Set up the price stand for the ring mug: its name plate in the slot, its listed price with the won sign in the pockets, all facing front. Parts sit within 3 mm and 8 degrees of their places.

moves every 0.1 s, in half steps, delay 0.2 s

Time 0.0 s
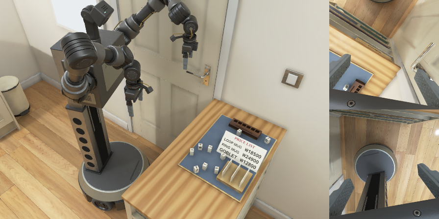C542 R466720495500600500470500405110e429617453 L532700563500600500529500596110e504628620

hold
B500500498
B500500492
B500500483
B500500474
L498500496 B500500467
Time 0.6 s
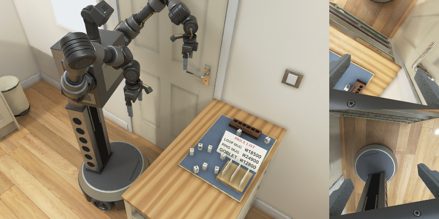C542 R465720494500600500469500405110e428617453 L532700561500600500531500595110e504628619

R498500498 B500500459
R498500498 B500500452
B500500446
B500500440
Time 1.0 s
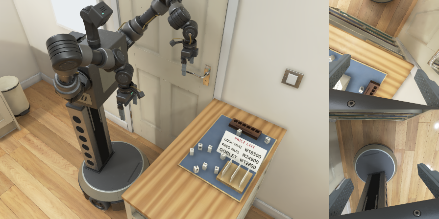C542 R457720487500600500458500409110e417617451 L531700546500600500541500591110e509628608

R498500500 L498498498 B500500434
B500500429
B500500425
L498500500 B500500422
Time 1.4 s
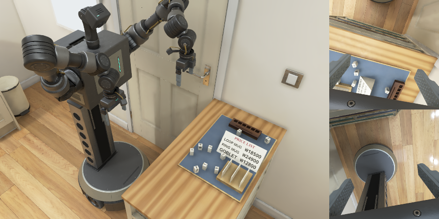C542 R441720478500600500442500418110e396617449 L525700522500600500557500582110e515628588

B500500420
B500500419
B500500417
B500500416
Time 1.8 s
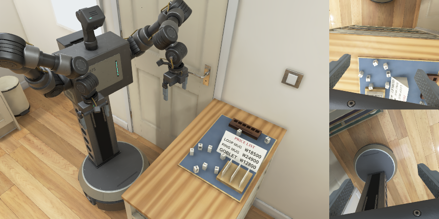C542 R419720471500600500425500434110e369617454 L511700494500600500575500566110e517628561

B500500417
B500500419
B500500423
R500498502 B500500425
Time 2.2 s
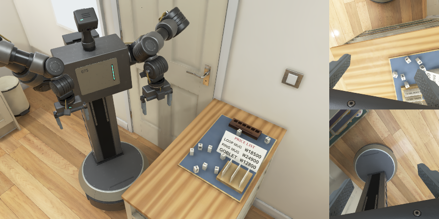C542 R395720469500600500411500455110e342617465 L489700469500600500589500545110e512628531

B500500430
B500500436
B500500441
R502500500 B500500446
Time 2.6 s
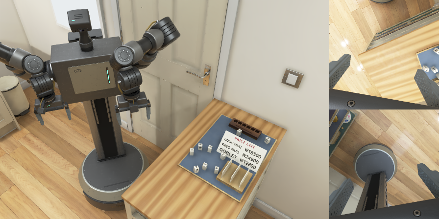C542 R374720473500600500403500476110e321617481 L466700452500600500597500525110e501628507

B500500453
R502500500 L502500500 B500500462
B500500469
L504500500 B500500477
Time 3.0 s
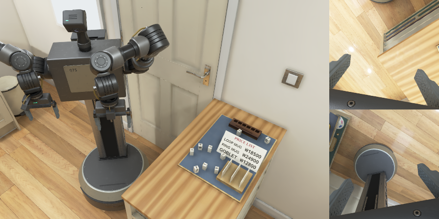C542 R359720478500600500400500491110e308617495 L448700443500600500600500509110e490628492

B500500484
R502500500 L504500502
B505500503
B515500515
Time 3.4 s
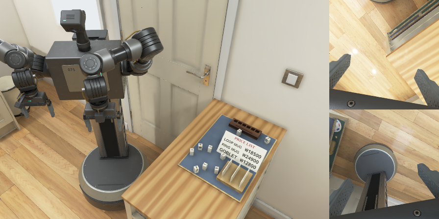C542 R354720481500600500400500497110e303617502 L440700440500600500600500503110e485628485

B527501527
R505502488 B538501538
L505506488 B549502546
B556503553
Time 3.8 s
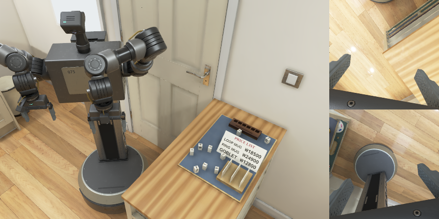C542 R359720471500600499400500492110e306617492 L447700436500600500600500509110e488628483

B561503558
L504500502 B563503559
B564503560
B562503559
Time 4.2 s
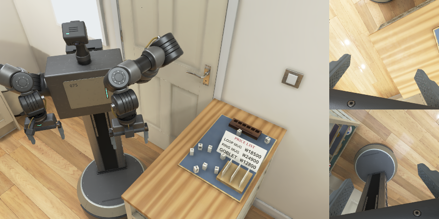C542 R379720440500600500403500476110e321617455 L471700419500600500597500525110e503628474

B556503553
B549503547
B540502537
B529501525
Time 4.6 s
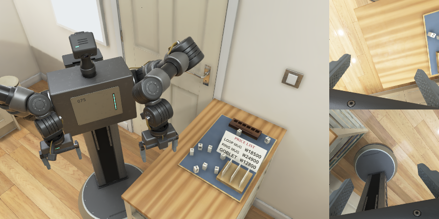C542 R407720409500600500409500458110e351617409 L502701406500600500590500543110e524628466

B517501515
R491498505 L492496503
hold
R495498506
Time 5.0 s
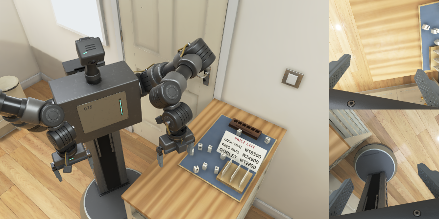C542 R416720402500600500412500453110e359617399 L511701404500600500588500547110e530628464

hold
hold
hold
hold
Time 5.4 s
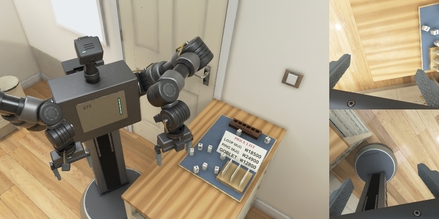C542 R414720403500600500412500453110e359617399 L509700405500600500588500547110e529628464

hold
B500500500
R500496500 L500496500
R502486498e500486500 L502486498e500486500
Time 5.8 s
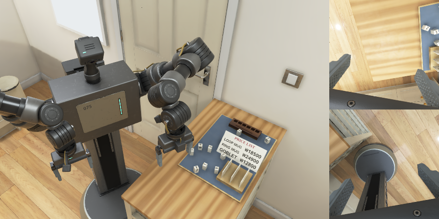C542 R415720403500600500412500453110e359617399 L509700405500600500588500547110e530628464

R500472500e502472500 L500474500e500472500
R500460502e502460498 L500460502e502460500
R498452502e498456502 L500452502e498456500
R500446500e495454506 L500446500e496452502
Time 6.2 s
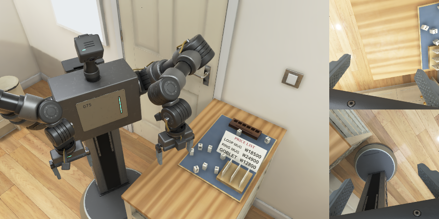C542 R415716402500600500412500453110e359614399 L510697404500600500588500547110e529625464

R500448500e495454506 L500448500e496452502
R500454500e498456500 L500454500e498456502
R500458500e500458500 L500456500e500456500
R500460500e502458498 L500458500e500458500
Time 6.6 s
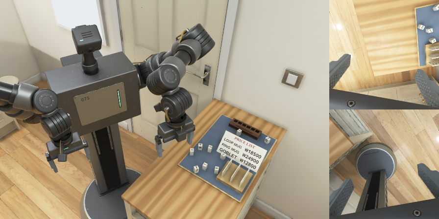C542 R415705402500600500412500453110e358605400 L510686404500600500588500547110e529615465

R500458502e502458498 L500458500e500458500
R500456502e500458500 L500458500e500458500
R500460500e502458500 L500460502e502458500
R500460500e502458500 L500458502e502458500
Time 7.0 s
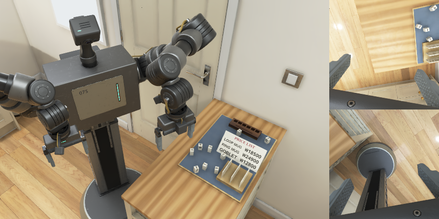C542 R415696403500600500412500453110e358596400 L510677404500600500588500547110e529606465

R500458500e500458498 L500458500e500458500
R500458500e500458498 L500458500e500458498
R500458500e502458498 L500458500e500458500
R500458500e500456500 L500456500e500456500
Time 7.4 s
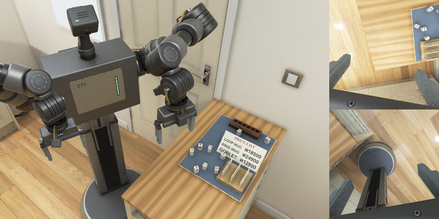C542 R415688402500600500412500453110e358587400 L510668404500600500588500547110e529598465

R500456500e500456500 L500456500e500456500
R500458502e502456500 L500458500e502458500
R500466502e507458495 L500466500e506462499
R500478500e507470493 L500478500e506472499
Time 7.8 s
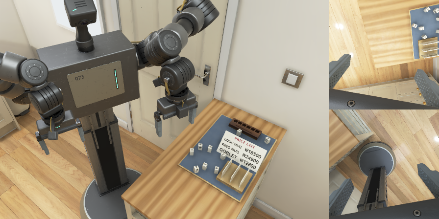C542 R415679402500600500412500453110e358578400 L510659404500600500588500547110e529589465

hold
hold
L500500500
hold
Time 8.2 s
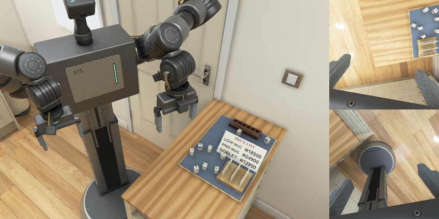C542 R415675403500600500412500453110e359572399 L510656404500600500588500547110e530583464

hold
L504504502500502500460
L510512505500504500460e505498509
L525534510500510500460e517502514
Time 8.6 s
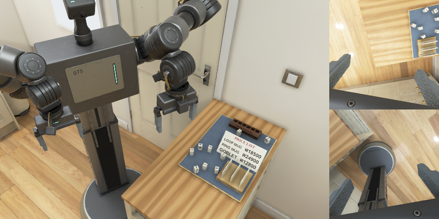C542 R415675402500600500412500453110e359572399 L510656404500600500588500547110e530583464

L541554516500518500460e537514515
L554574523500524500460e555532515
L564586526500528500460e567548514
L568592528500530500466
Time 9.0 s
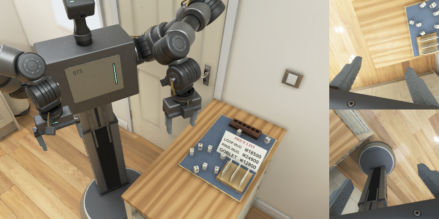C542 R415675402500600500412500453110e359572399 L515664407500600500592500539067e534584466

L568594526500530500500
L566592526500530500500
L564590528500528500500
L564590528500528500500
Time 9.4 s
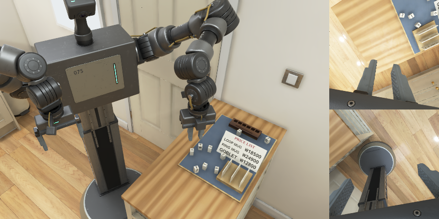C542 R415675402500600500412500453110e359572399 L529683412500600500598500518026e547595469

L564590526498530500500e553568519
L568590526498530500500e552576521
L568592528500530500500e550582523
L566592528500530500500e542578522
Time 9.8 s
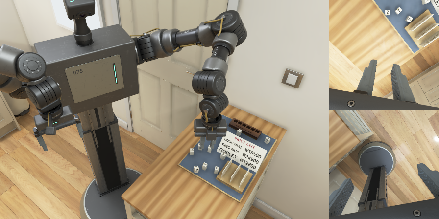C542 R415675402500600500412500453110e359572399 L543702418500600500600500497026e558607472

L564592526500530498500e538580522
L564590526500528498500e534576525
L566590528500528500500e528570525
L566590526498530500500e524570526
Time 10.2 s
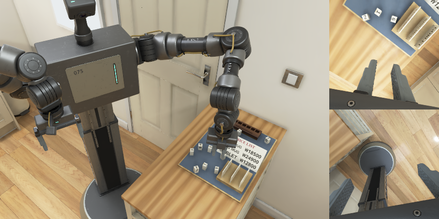C542 R415675402500600500412500453110e359572399 L557722423500600501597500476026e567624477

L566592528498530500500
L564590526500530498500e514568517
L564588526500530498500e511566513
L556580523500526500500e505556507
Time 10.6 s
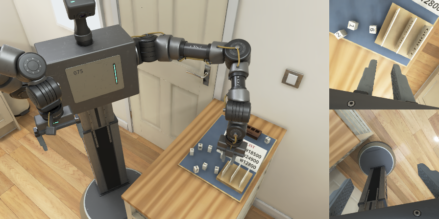C542 R415675402500600500412500453110e359572399 L570741429499600500590501456026e572639481

L548568520498522500500e504542504
L533544513498514500500
L518522506498508498500
L506508503
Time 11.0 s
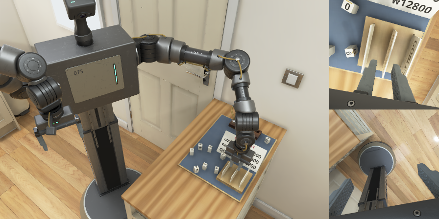C542 R415675402500600500412500453110e359572399 L582757433499600500580501440026e573652483

hold
hold
hold
L500524500
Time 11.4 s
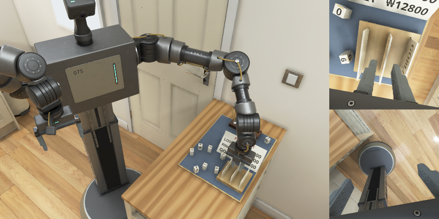C542 R415675402500600500412500453110e359572399 L583758434500600500579500439026e573652483

L502546498500498500500
L502546500e495540488
L500528498500500500474e496528498
Le500518500
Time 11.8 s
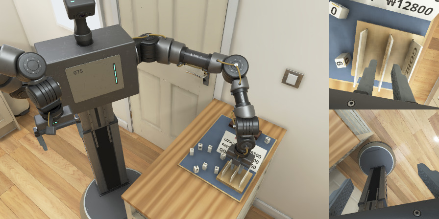C542 R415675403500600500412500453110e359572399 L583764434500600500580500440026e572656482

L498502500500500500500
hold
hold
L500500500
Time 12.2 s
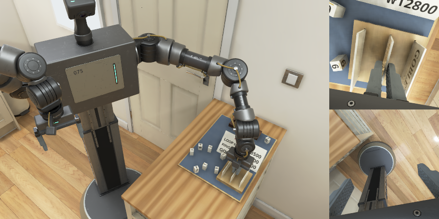C542 R415675402500600500412500453110e359572399 L583766433500600500580500440003e572660481

hold
L500492500
L500482500
L500458500
L500436502
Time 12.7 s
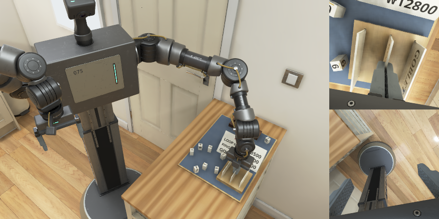C542 R415675402500600500412500453110e359572399 L583766433500600500580500440002e572659481

L501420506500504500500
L505418516500510500500e511444531
L513422535500522500500
L519432556500534500500
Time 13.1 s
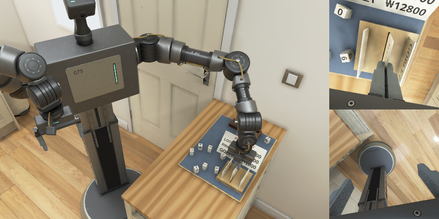C542 R415675402500600500412500453110e359572399 L583755434500600500579500439002e574652485

L527454577502546502500
L530476587502552502500
L532492589500556500500e510504587
L532498589500556500500e506508585
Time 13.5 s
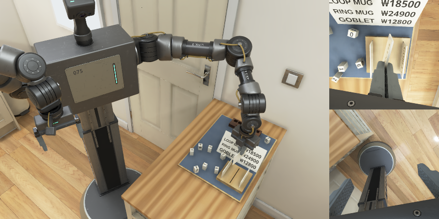C542 R415675402500600500412500453110e359572399 L587741444500600500563500423002e577643498

L532500589500556500500
L532500589500556500500
L530500589500556500500e495514578
L532500591500556500500
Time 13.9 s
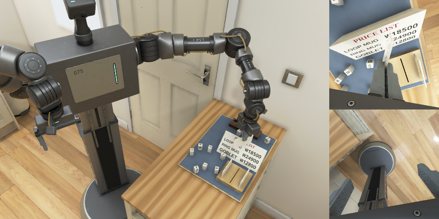C542 R415675402500600500412500453110e359572399 L594740463500600500528500404002e578643515

L532502591500556498500
L532504591500556498500
L530520589502556500500
L532536587502556500500
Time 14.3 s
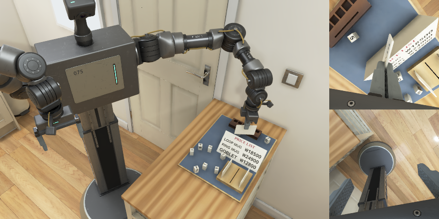C542 R415675402500600500412500453110e359572399 L601740482500600499488499401002e577646532

L529556581500554500500
L526568571500546498500
Re500498500 L519568552500534498500e497524508
L511558531500520500500e498524496
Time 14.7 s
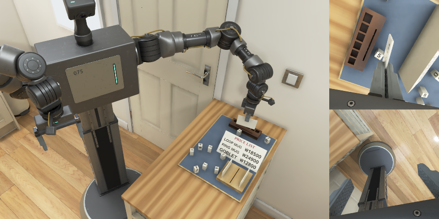C542 R415675402500600500412500453110e359572399 L607747499499600500452500413002e574650542

L503538514500508500500
L500520502
hold
hold
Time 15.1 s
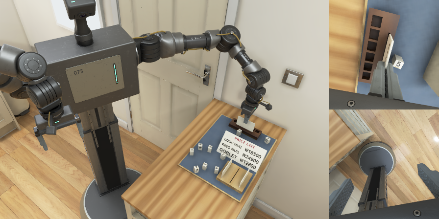C542 R415675403500600500412500453110e359572399 L610759507499600500437500422002e574654542

hold
hold
L500502502
L500504502
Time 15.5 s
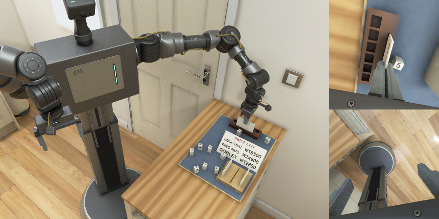C542 R415675402500600500412500453110e359572399 L610760507500600500437500422002e574654542

L500506502
L500508500
L500512500
L498516500
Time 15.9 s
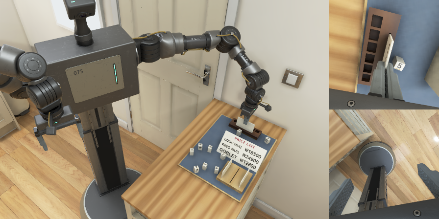C542 R415675402500600500412500453110e359572399 L610761507500600500438500422002e574654542

L498520502
L498524502
L500524502
hold
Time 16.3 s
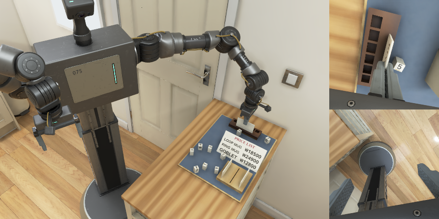C542 R414675402501600500412500453110e359572399 L610761507501600501438501422002e575655540

hold
L500516502
L500508502
L500500502
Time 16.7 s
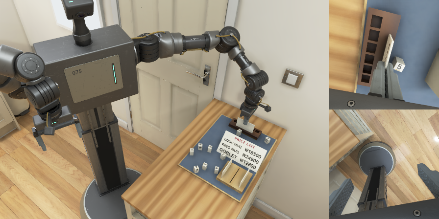C542 R414675402501600500412500453110e359572399 L610761507501600501438501422002e575655540

L498496502
L498494502
L498496500
L498500498
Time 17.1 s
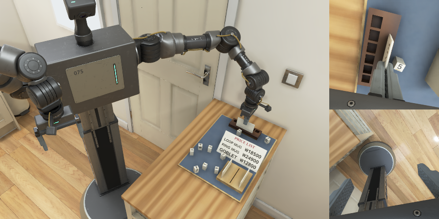C542 R415675403500600500412500453110e359572399 L610761508500600500438500422002e574655542

L500506498
L500512500
L500516502
L500514502
